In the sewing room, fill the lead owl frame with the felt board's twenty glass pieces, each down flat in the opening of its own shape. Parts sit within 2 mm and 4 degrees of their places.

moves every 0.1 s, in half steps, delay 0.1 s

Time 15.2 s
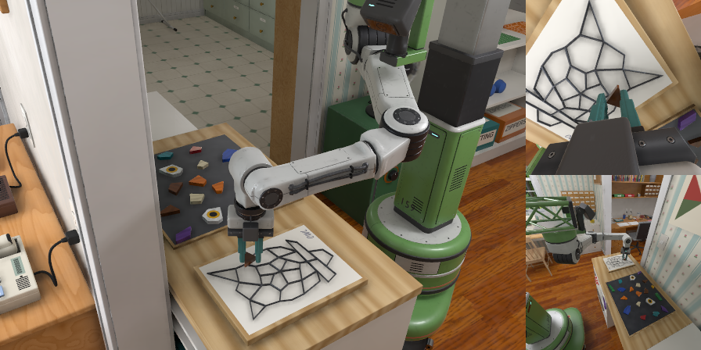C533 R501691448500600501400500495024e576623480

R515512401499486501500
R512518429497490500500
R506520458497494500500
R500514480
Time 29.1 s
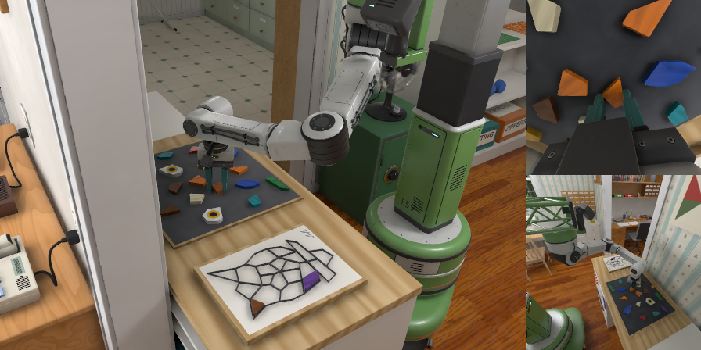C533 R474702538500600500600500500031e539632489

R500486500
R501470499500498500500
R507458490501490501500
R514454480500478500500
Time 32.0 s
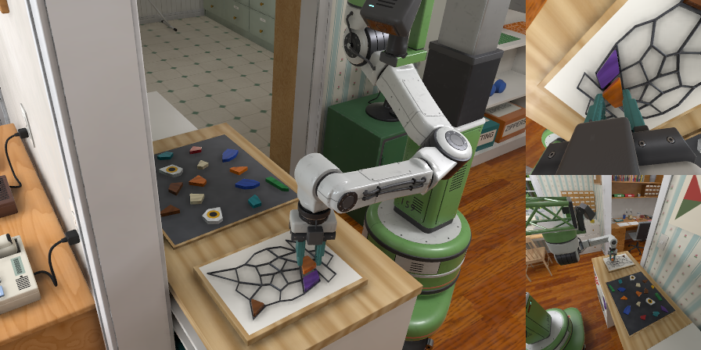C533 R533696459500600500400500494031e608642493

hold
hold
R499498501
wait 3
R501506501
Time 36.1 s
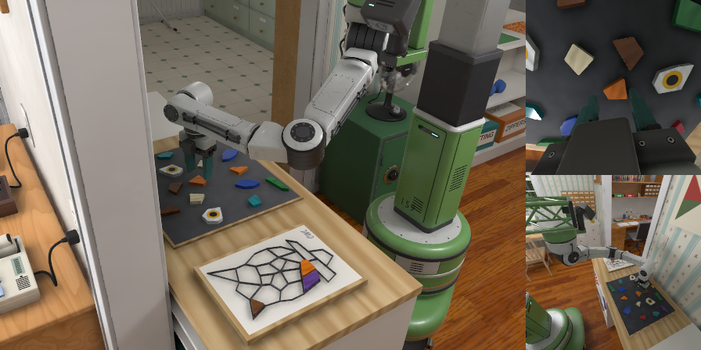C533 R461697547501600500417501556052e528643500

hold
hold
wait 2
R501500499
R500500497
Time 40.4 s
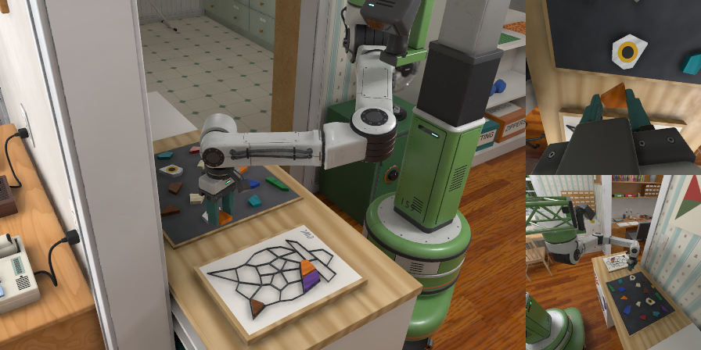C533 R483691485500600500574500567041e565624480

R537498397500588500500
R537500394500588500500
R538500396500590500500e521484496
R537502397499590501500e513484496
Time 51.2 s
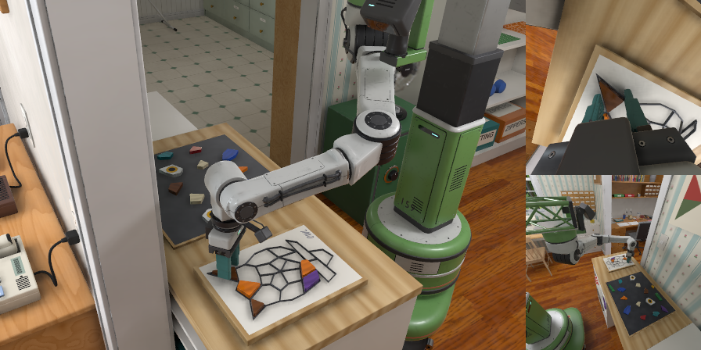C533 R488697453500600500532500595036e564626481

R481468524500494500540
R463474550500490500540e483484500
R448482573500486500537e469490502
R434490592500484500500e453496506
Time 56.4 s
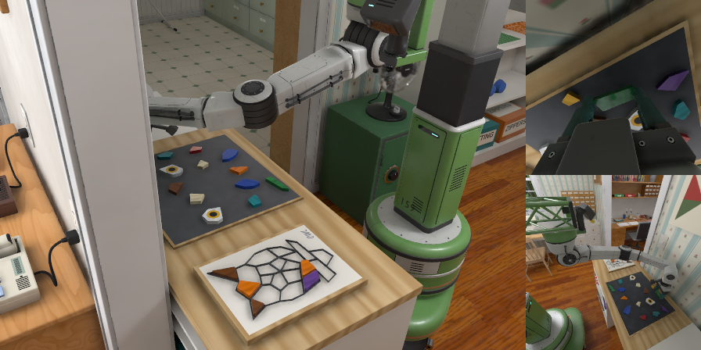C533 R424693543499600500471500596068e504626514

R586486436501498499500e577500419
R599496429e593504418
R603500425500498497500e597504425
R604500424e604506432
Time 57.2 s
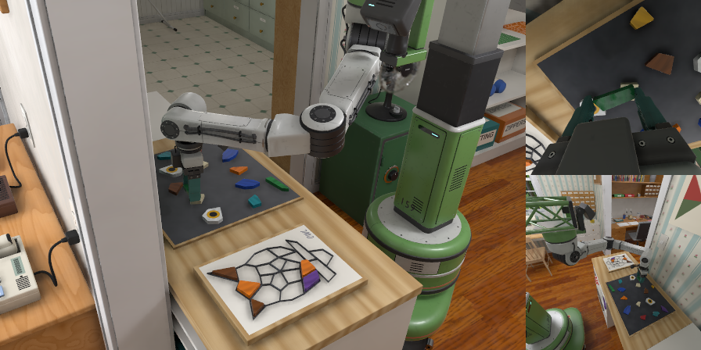C533 R465691513499600500467500595068e546627485

R604500424501498499500e614498473
R601500424e615496480
R601500424500498500500e612496489
R603500425499498499500e610494496
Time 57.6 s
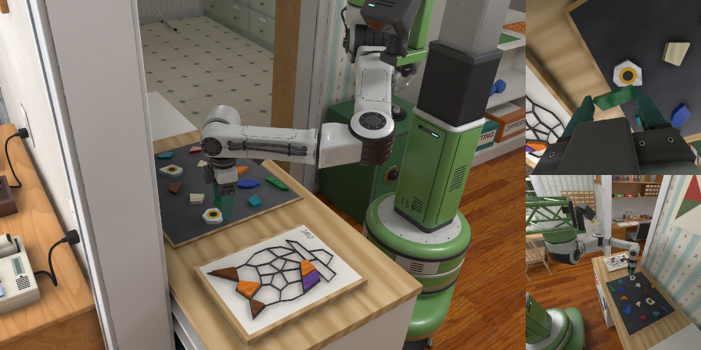C533 R487691497499600500466499594068e571627481

R603500425499496499500e606492503
R603498425e603488508
R603498425501498499500e600488514
R601500426501498499500e595490520
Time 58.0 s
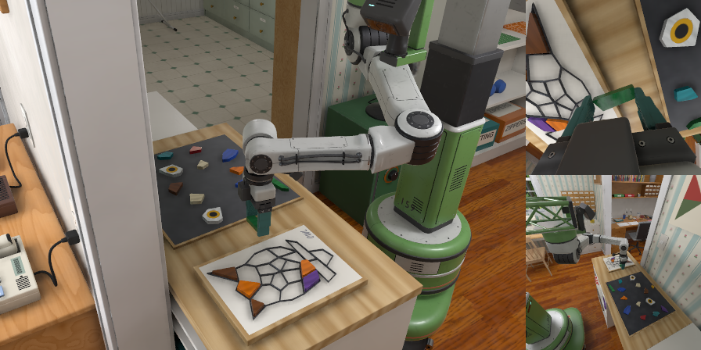C533 R509691481500600500465500593068e594625482

R601502426e586488522
R600502425500498500500
R591506430
R579512443499498499500
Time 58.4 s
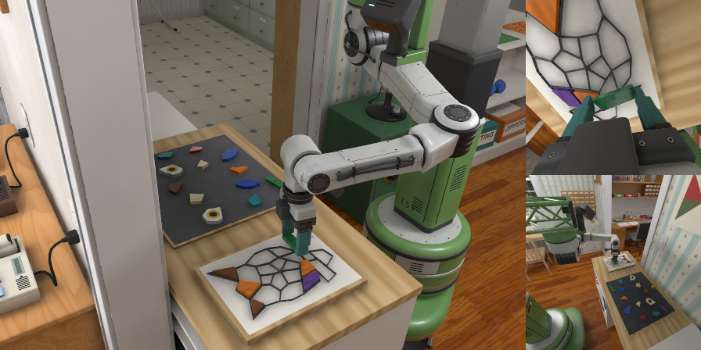C533 R530692465500600501463499593068e611623488

R556518460499498499500
R534520475
R517514489
hold
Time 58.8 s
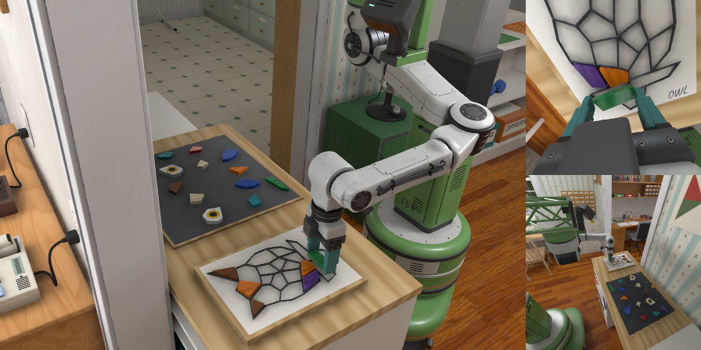C533 R541695458500600500462500593068e616625490

hold
hold
R497506500500498500500e499498499
R497514500e500502500
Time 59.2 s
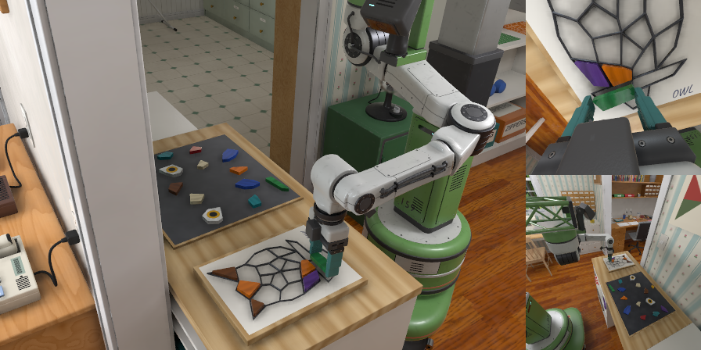C533 R541696458500600500462500592068e616625490

R500516500e497506500
R500514500500500500510
R500508500500500500506
R499504501
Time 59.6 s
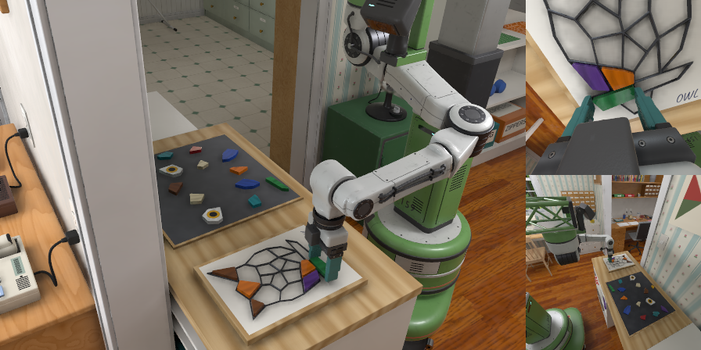C533 R541699457500600500462500592070e615626490

hold
hold
hold
hold
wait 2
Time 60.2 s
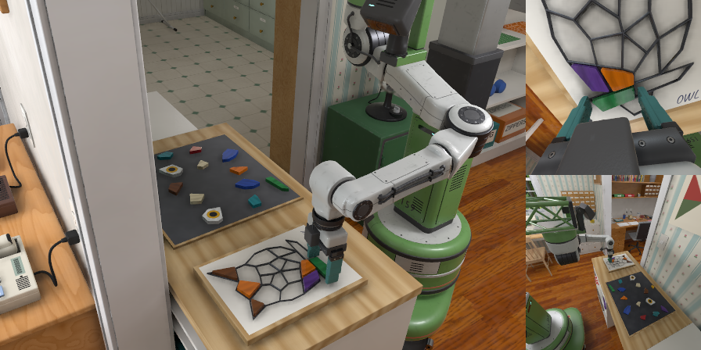C533 R541699458500600500462500592075e615626490

hold
hold
R500488500
R500476503500500500476
R496468513
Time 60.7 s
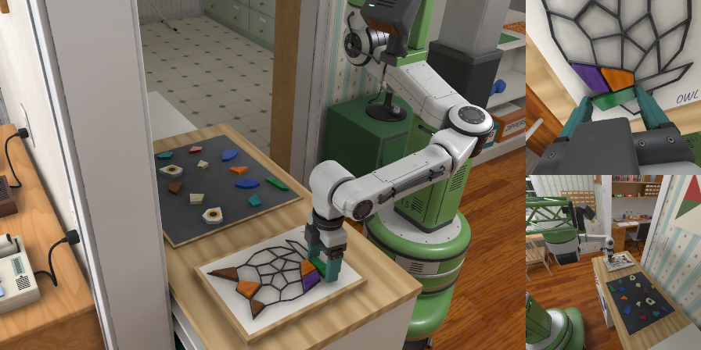C533 R541699458500600500462500592074e615626490

R487466527500502500500
R472472552500504500500
R459482579500506500500e486492491
R448490601500508500500e478498488
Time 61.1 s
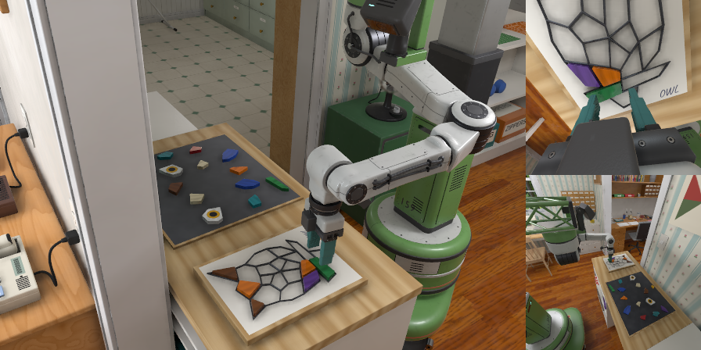C533 R536692466500600500463500593050e614623489

R442496612500508500500e463508485
R439500618500510500500e449516482
R439500618500510500500e439520481
R439500618501508501500e427516479
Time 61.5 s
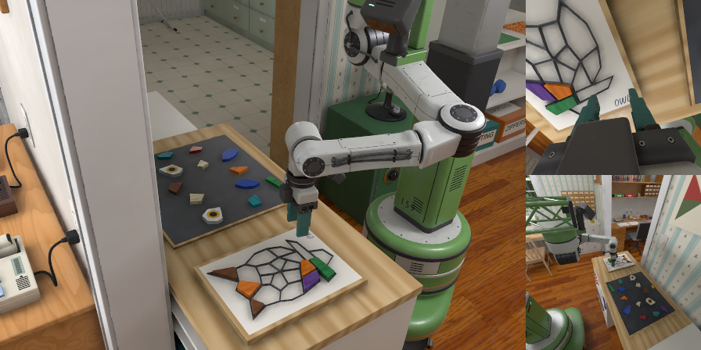C533 R524691490500600499470501595050e604626486

R439500621503508500500e414520480
R440500619501510499500e400524483
R439498618500510500500e388524489
R439500618500508500500
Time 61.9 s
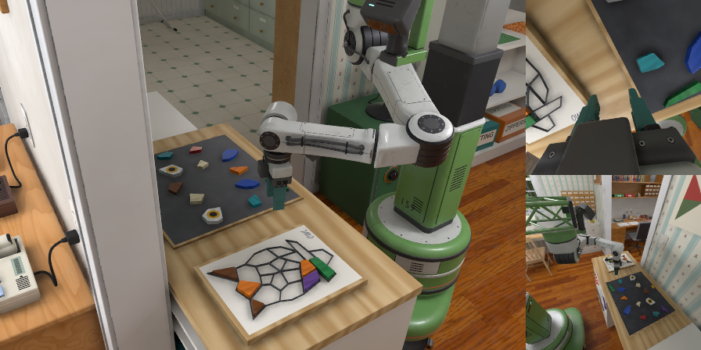C533 R511691515500600500476500597050e584630482

R440502617501508501500
R445508607501508501500
R454516590500508500500
R467524563e428522520
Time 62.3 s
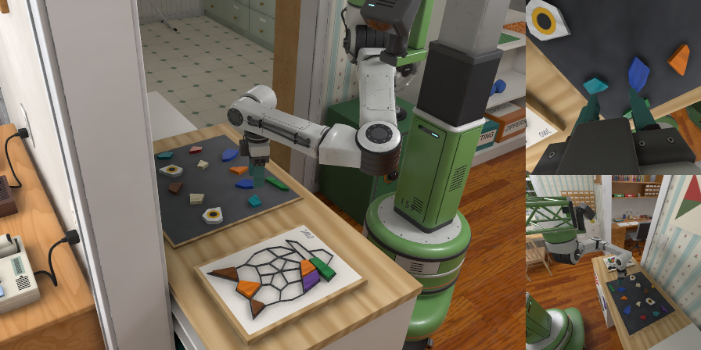C533 R499692538500600500482500598050e559637485

R481526541e459516515
R491516520501502501500
R497506506
hold
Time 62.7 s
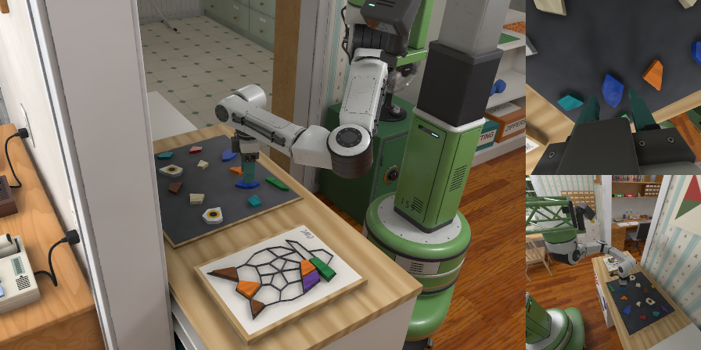C533 R495697546500600500484500599050e553639487

hold
R500514500
R500526500
R500526500
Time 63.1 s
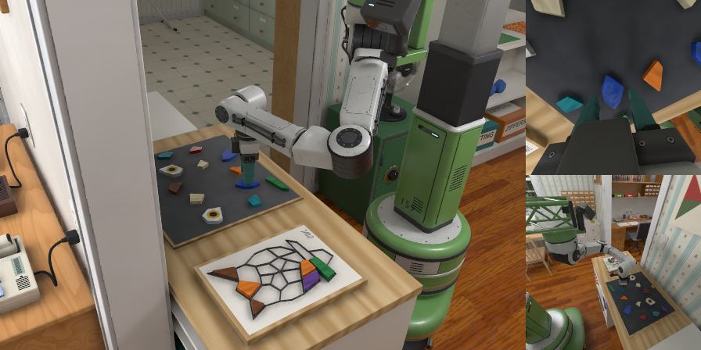C533 R495699546500600500484500599050e554640488

R500518500
R500510500
R500504500
hold
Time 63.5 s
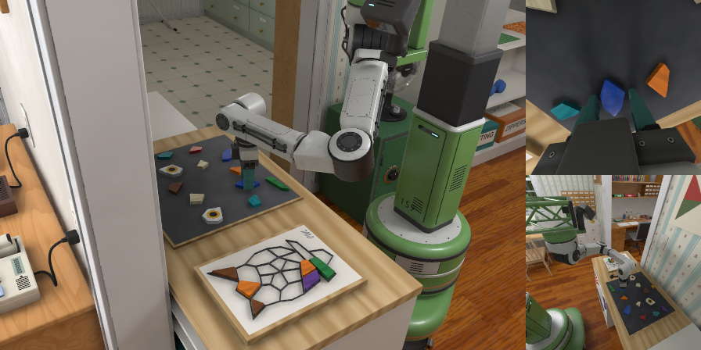C533 R495702546500600500484500599050e555642488

R500500500500500500484
hold
hold
hold
hold
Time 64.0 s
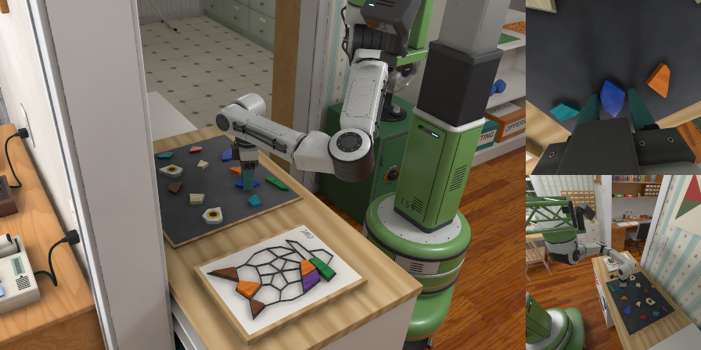C533 R495702546500600500484500599040e555642488

hold
hold
R500498500500500500494
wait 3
R500486500
R501472499
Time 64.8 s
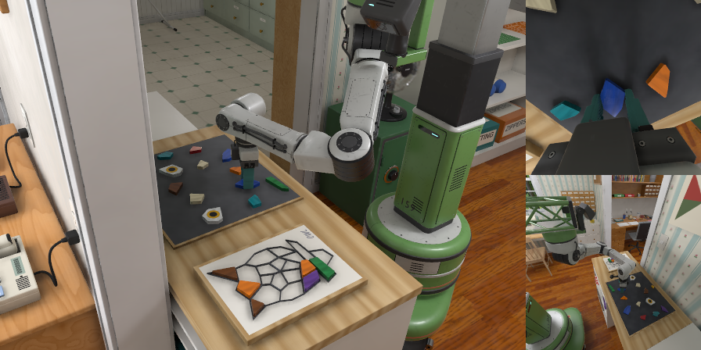C533 R495702546500600500484500599039e554641488

R504458487500508500500
R509454472500518500500
R515462444500536500500
R521474418500554500500
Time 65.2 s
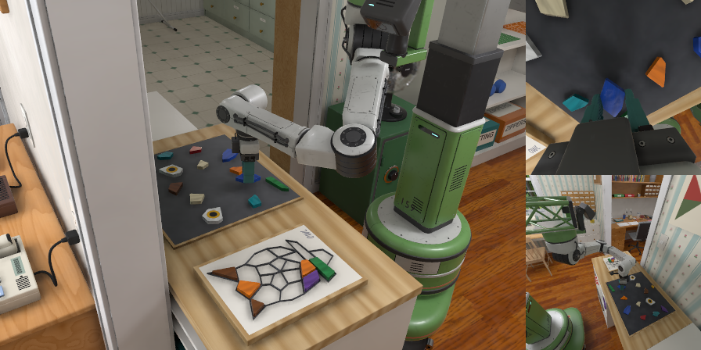C533 R496695543500600500490500600039e556637486

R527486396500568500500e582440473
R531494383499576499500e589440477
R534498377499580499500e586444486
R534500377500582500500
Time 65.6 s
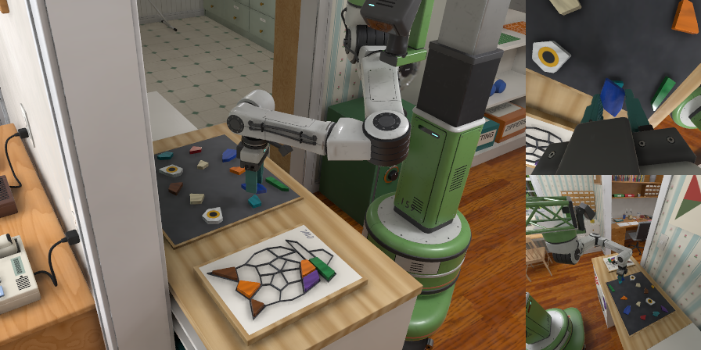C533 R502691519500600500543500590039e577622480

R533500382500578500500
R531500386499576501500e564496508
R530498384499578501500e556502509
R531500380500580500500
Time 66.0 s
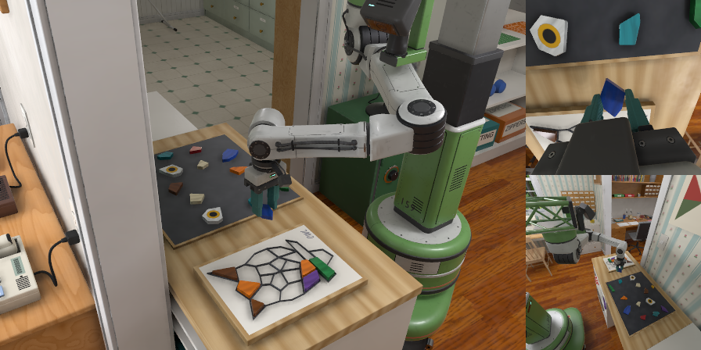C533 R508691497500600500581500559039e588619480

R533498379499580499500e534496506
R533498382499580501500e528514509
R533500382499580501500e515504504
R533502379499580501500
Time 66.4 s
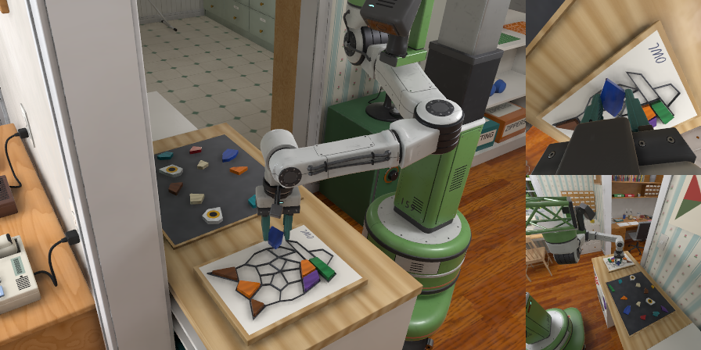C533 R516691468500600501600500497039e597620482

R530506387497576500500
R527510399497568500500
R518516424499552499500
R512522452500534500500
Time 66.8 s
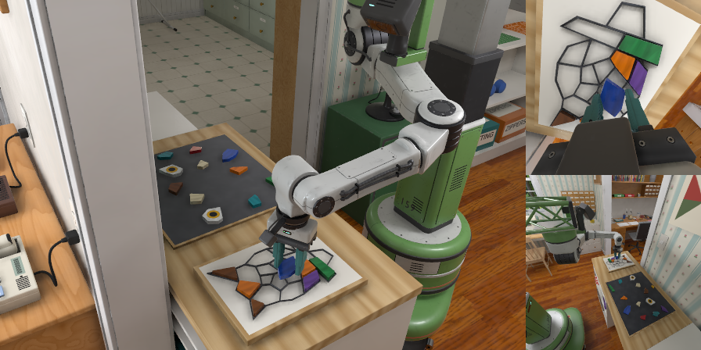C533 R522692447500600500588500452039e595619482

R505518479500518500500
R502508493
hold
hold
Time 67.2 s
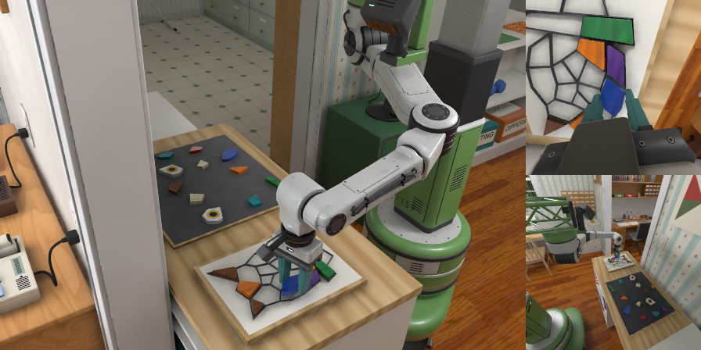C533 R523696440500600500579500439039e593621481

R500506500500502500500
R500512500
R500516500
R499514501499500501510
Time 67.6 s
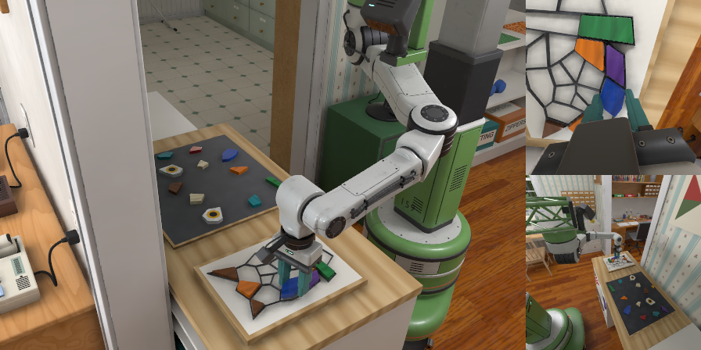C533 R523698440500600500578500438039e593622482

R499508501499500501506
R501502501500500500500
hold
hold
